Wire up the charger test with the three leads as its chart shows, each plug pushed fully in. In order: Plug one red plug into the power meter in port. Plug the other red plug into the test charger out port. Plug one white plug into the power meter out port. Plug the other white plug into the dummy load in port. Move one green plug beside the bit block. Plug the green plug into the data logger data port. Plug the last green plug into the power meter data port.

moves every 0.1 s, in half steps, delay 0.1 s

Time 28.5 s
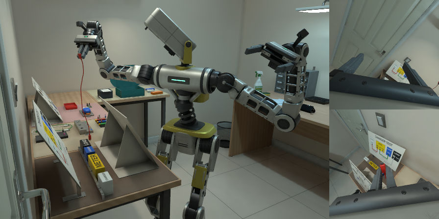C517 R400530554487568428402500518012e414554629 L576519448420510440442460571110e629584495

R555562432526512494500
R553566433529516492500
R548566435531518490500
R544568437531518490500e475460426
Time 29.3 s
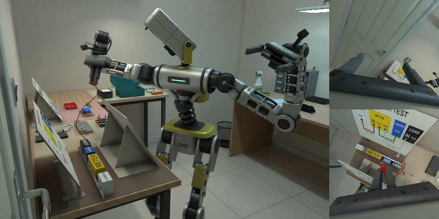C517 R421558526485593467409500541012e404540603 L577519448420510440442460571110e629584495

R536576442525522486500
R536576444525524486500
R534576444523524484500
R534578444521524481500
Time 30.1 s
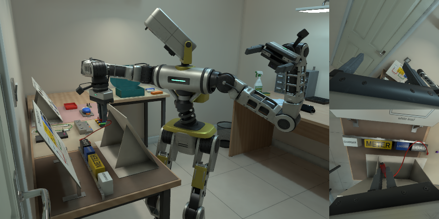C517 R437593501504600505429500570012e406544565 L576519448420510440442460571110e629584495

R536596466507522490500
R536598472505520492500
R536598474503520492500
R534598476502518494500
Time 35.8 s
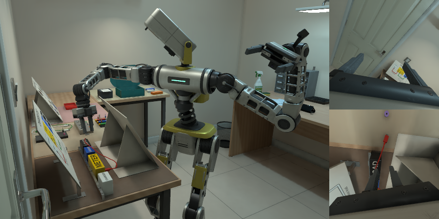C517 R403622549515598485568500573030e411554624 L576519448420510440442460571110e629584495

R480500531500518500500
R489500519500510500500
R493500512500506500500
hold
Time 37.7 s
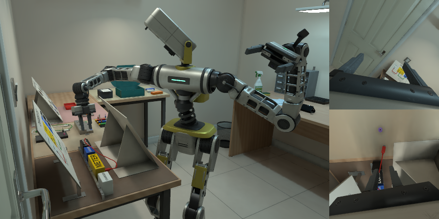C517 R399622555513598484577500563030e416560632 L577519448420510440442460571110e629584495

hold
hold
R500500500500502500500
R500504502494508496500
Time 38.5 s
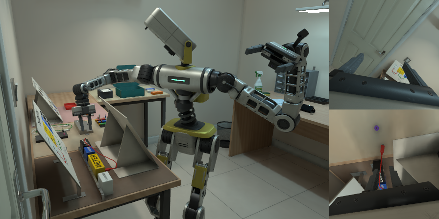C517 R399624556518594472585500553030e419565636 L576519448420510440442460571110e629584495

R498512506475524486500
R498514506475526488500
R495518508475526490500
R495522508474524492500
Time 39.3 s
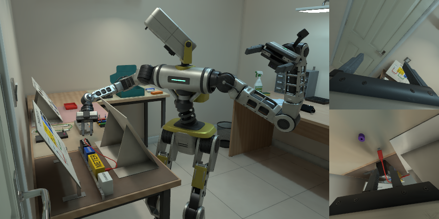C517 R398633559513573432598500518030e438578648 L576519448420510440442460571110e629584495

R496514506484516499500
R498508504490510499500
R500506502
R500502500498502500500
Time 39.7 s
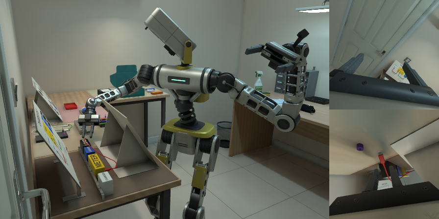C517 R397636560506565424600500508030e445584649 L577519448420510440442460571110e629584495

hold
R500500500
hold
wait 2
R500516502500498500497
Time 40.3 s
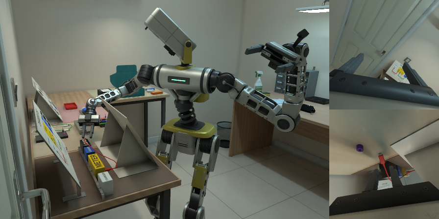C517 R397636560506564424600500508030e446584649 L576519448420510440442460571110e629584495

R500532502e503518492
R500534500
R500528500
R500518500
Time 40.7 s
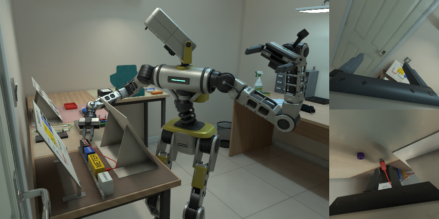C517 R397641560507564424600500509027e446587648 L576519448420510440442460571110e629584495

R500512502
hold
hold
R500500500500500500473
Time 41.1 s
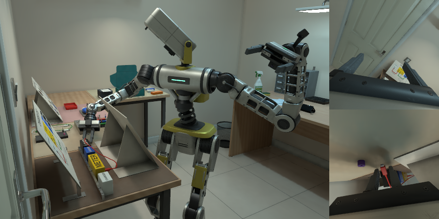C517 R397644561507564424600500508027e446588647 L576519448420510440442460571110e629584495

hold
hold
hold
hold
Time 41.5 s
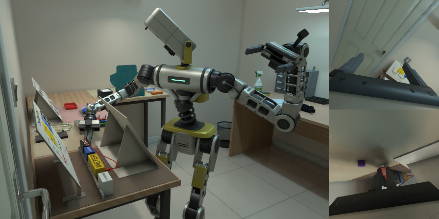C517 R397644561507564424600500508012e446588647 L577519448420510440442460571110e629584495

hold
R502486498508496503500
R502470498518490503500
R504460498526486502500e456446501
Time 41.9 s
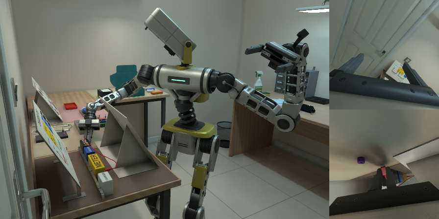C517 R397642560507567427599501511012e445586648 L576519448420510440442460571110e629584495

R504456496530482502500e450446495
R507454492532480504500e449448489
R509458489530478506500
R513466483524474508500
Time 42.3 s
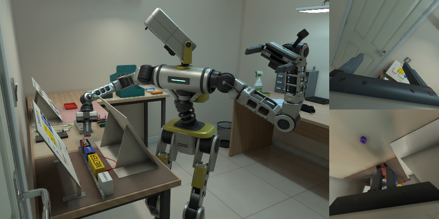C517 R398632559514582445597500524012e435575647 L576519448420510440442460571110e629584495

R516474477520470505500
R516478473518468507500e448456464
R518480471518468507500
R520480471516468507500
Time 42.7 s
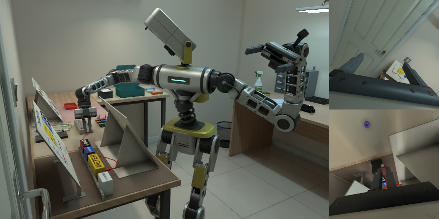C517 R402627554520590462589500545012e424566640 L576519448420510440442460571110e629584495

R516480471513468509500
R516482471513468511500
R516482471513468511500
R518480467513468511500
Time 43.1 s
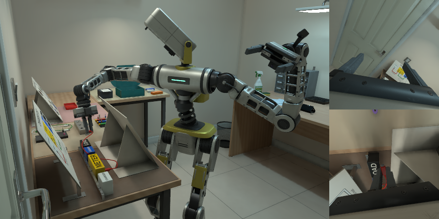C517 R405622548520595477576500565012e415559630 L576519448420510440442460571110e629584495

R519482463511466511500
R523486459509466511500
R525488454507466511500
R530490448505466510500
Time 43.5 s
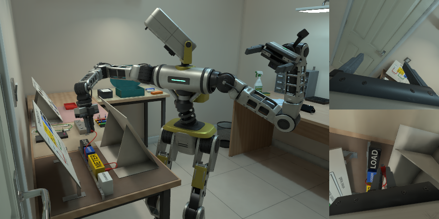C517 R410619540516598490557499582012e408553618 L576519448420510440442460571110e629584495

R532492442505464510500e478466416
R534492438503464508500e484460413
R536494434502464506500e490464409
R538496434501464508500e496474410
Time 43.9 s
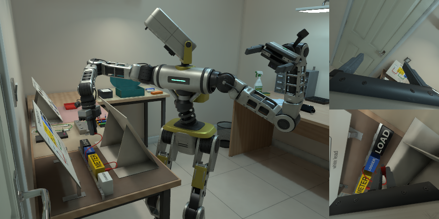C517 R417617527511599497533499595012e403546600 L576519448420511440442460571110e629584495

R539496430501466508500e500480410
R541498429500464506500e508484404
R543502423500464504500e515486403
R548506417500464504500
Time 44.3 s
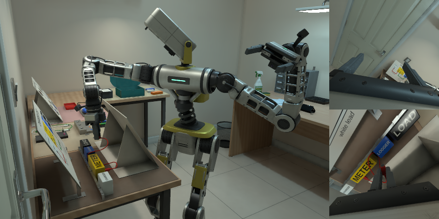C517 R426617511506600501506499600012e403540580 L576519448420510440442460571110e629584495

R550508413498464504500
R554514411498466502500
R554516411498466500500
R556520412500468500500
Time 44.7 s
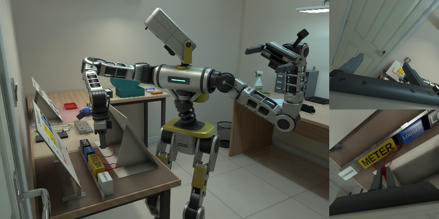C517 R438619492504600502479499598012e409540558 L576519448420510440442460571110e629584495

R558526416500472500500
R560536420498474500500
R559544426498478500500
R552552437498482500500
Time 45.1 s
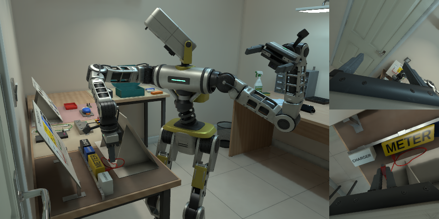C517 R451626474504600503459499591012e421547538 L577519448420510440442460571110e629584495

R541558451498486500500
R522556473
R505550490498498502500
R492530495
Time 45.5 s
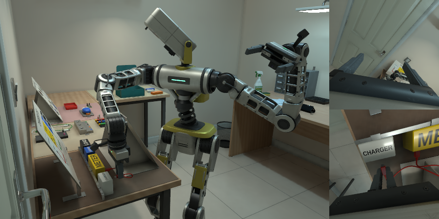C517 R459638466504600503451499587012e433556528 L577519448420510440442460571110e629584495

R488512495
R490502497
hold
hold
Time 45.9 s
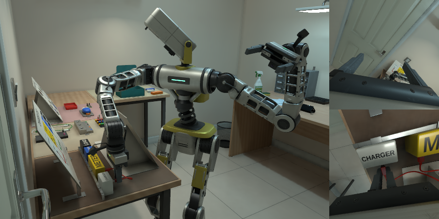C517 R457640465503600502451499587012e434559527 L576519448420510440442460571110e629584495

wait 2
R492500495
R485500491502502500500
R483500491
R485500491
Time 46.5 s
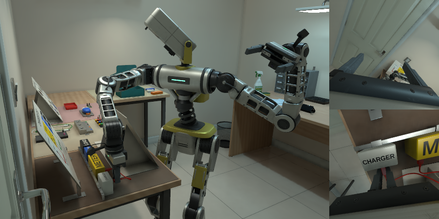C517 R455640464503600503452499588012e434559527 L576519448420510440442460571110e629584495

R483500491498500500500
R479500489
R479500489
hold
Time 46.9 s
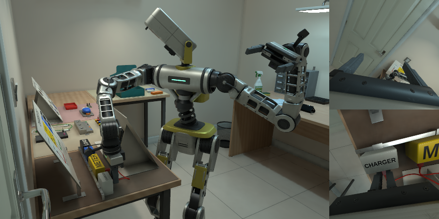C517 R454640463505600504451499587012e435560527 L577519448420510440442460571110e629584495

R494500498
R500500502
R502500502
hold
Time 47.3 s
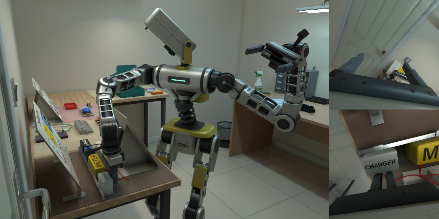C517 R453640463504600503451499587012e435560527 L576519448420510440442460571110e629584495

R502500502
hold
R502500502502500500518
hold
R502500502
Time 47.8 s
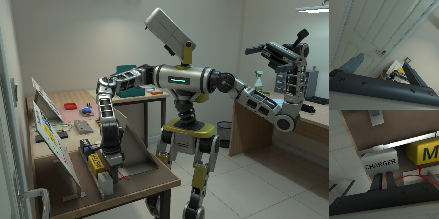C517 R453640463503600503451499587023e435560527 L576519448420510440442460571110e629584495

hold
R500494500
R506470502500490500500
R511442509500480498500
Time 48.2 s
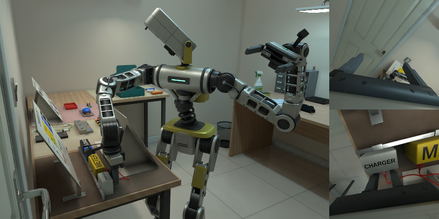C517 R454640463503600503452499587030e435560527 L576519448420510440442460571110e629584495

R505430522500472498500
R489436539502466498500
R468462558502462498500e449462547
R451486573502462498500
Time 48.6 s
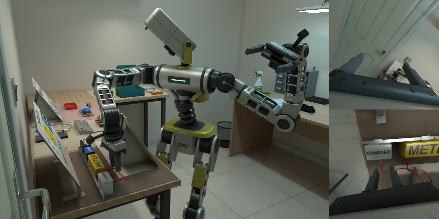C517 R454627468503600504435499576030e429551531 L577519448420510440442460571110e629584495

R445500578502462498500
R442502580502462498500
R442500580502462498500
R443498578504462498500
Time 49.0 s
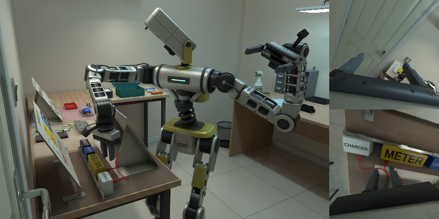C517 R442625485503600506416499554030e416547545 L576519448420510440442460571110e629584495

R443500578504462498500
R442502580504462500500
R442500580502462500500
R443500578502462498500e477494581
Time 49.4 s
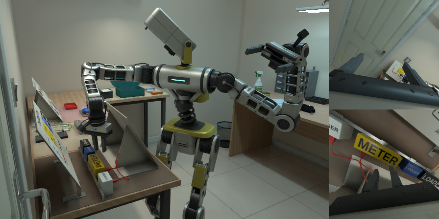C517 R430625502502600509404499528030e407546562 L576519448420510440442460571110e629584495

R443500578504462498500
R443500578504462500500
R442500580504462500500
R442500580504462500500
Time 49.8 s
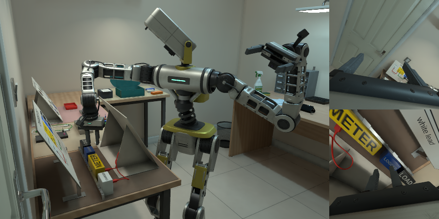C517 R417625519499599510400500499030e402546580 L577519448420510440442460571110e629584495

R443500578502462500500
R441500578502460502500
R441500578504460502500
R443500578504462500500
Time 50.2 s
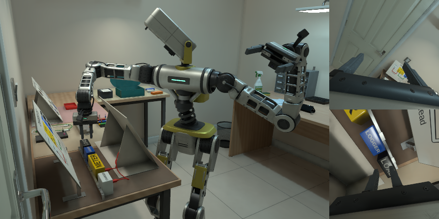C517 R404625536496599511405499470030e402549599 L576519448420510440442460571110e629584495

R443500578504462500500
R441500578502462502500
R441500578502462502500
R443498578502462502500
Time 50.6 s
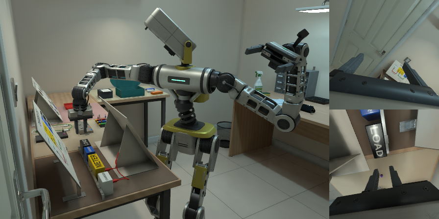C517 R391625553492599511417499444030e407553617 L576519448420510440442460571110e629584495

R443500578504460502500
R441500578504460502500e535526550
R441500576502462502500
R443500576502462502500
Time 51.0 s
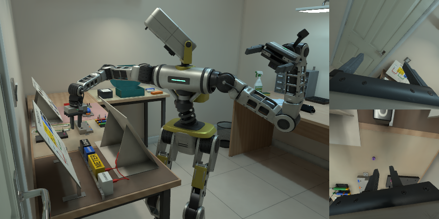C517 R378625571487599510437500423030e414558630 L577519448420510440442460571110e629584495

R443500578502462502500
R443500578502462502503e528514530
R441500576502460502500e524516524
R441500576502460502500
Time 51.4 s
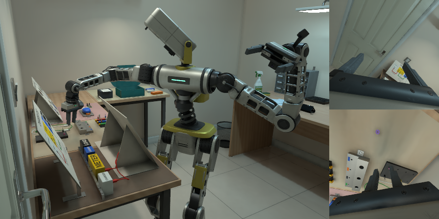C517 R366625587484599506461500408033e421562638 L577519448420510440442460571110e629584495

R443502574502462504500
R447506573502462504500
R452518563502460504500e504506502
R460530551500462502500e496508496
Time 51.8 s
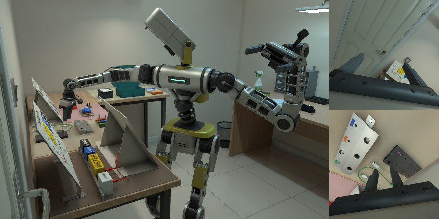C517 R353625604481598502489500401033e424563641 L577519448420510440442460571110e629584495

R472536536500470502500e494506494
R482532523502476502500
R489522511502484502500
R496512506500492502500
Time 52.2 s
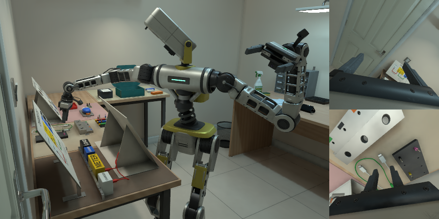C517 R346632612480598497513500401033e423564640 L576519448420510440442460571110e629584495

R498504502
R500502500
hold
hold
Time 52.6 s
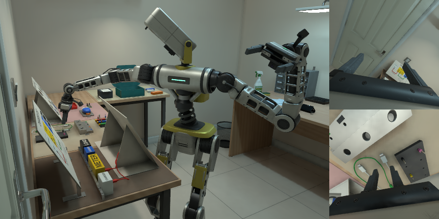C517 R346634613479598497516500401033e423564640 L576519448420510440442460571110e629584495

hold
R500522496
R501544490
R501548490
R500540494
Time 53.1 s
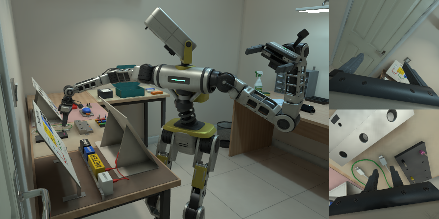C517 R346639612479598497516500401033e422564638 L577519448420510440442460571110e629584495

R500528498500498498500
R500516498
R500506500500500500500
hold
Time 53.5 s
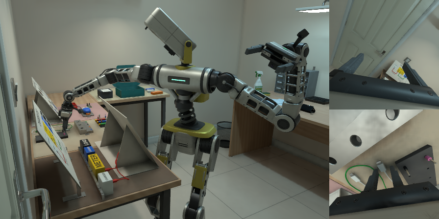C517 R346645611480598497517500401033e419563636 L576519448420510440442460571110e629584495

hold
R500500500500500500488
hold
hold
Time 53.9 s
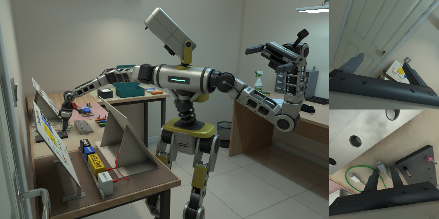C517 R346645611480598497516500401024e419563636 L576519448420510440442460571110e629584495

hold
hold
R500504500
R500506500
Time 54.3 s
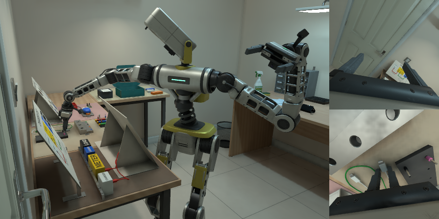C517 R346645611480598497516500401021e419563636 L576519448420510440442460571110e629584495

R500504498
hold
hold
R500500500500500500479
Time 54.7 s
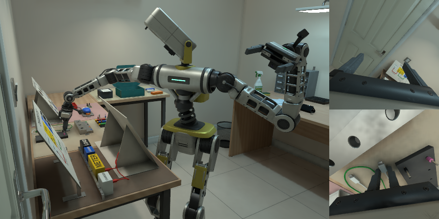C517 R346646611480598497516500401021e419563635 L576519448420510440442460571110e629584495

hold
hold
hold
hold
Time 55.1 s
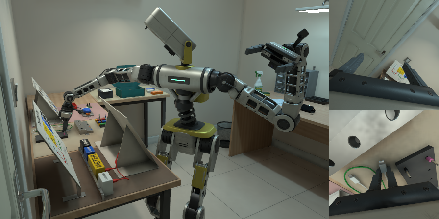C517 R346646611480598497516500401016e419563635 L576519448420510440442460571110e629584495

hold
R492472501496510500500
R482442503492520501500
R476424504490528501500
R472418504488532501500
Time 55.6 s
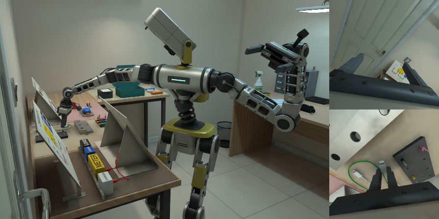C517 R343638611479598495507496400016e420563636 L577519448420510440442460571110e629584495

R474424502486534501500
R478434501482534503500
R480444499480532503500
R480450499480532503500
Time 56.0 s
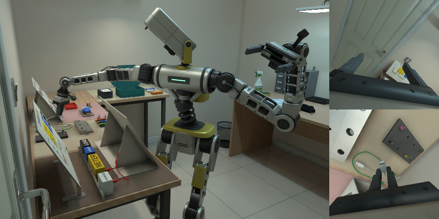C517 R338622611476596488482484403016e420561637 L576519448420510440442460571110e629584495

R480450499480532505500e506508504
R482450499480530507500e506510506
R480450499479530509500e508508507
R480450499479530509500
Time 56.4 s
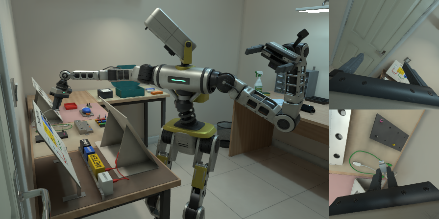C517 R334611611469593480461468414016e421562638 L577519448420510440442460571110e629584495

R480450499481530509500
R480450501481532509500
R482450503479532509500
R486450505478530507500
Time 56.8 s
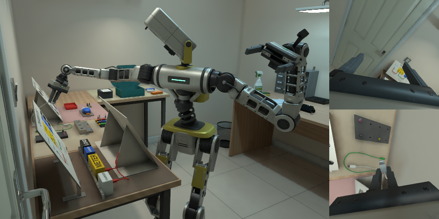C517 R330600611457587475445453431016e423563639 L576519448420510440442460571110e629584495

R489452507476528504500
R493452508474526502500e504512502
R497452508472524500500
R499454510472522500500
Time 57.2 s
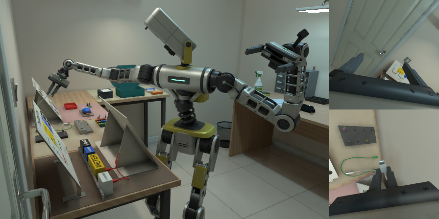C517 R328589613450581469434441454016e424564641 L577519448420510440442460571110e629584495

R499454512472522502500
R497452514470522506500
R497448514469522510500
R497446514471522512500
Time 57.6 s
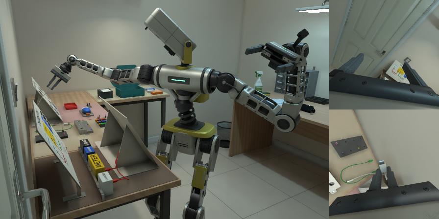C517 R327579615442571461430432480016e426566642 L576519448420510440442460571110e629584495

R497444516473522514500e517520509
R497440518473522516500e514524505
R503434520473520514500
R508428525473518512500
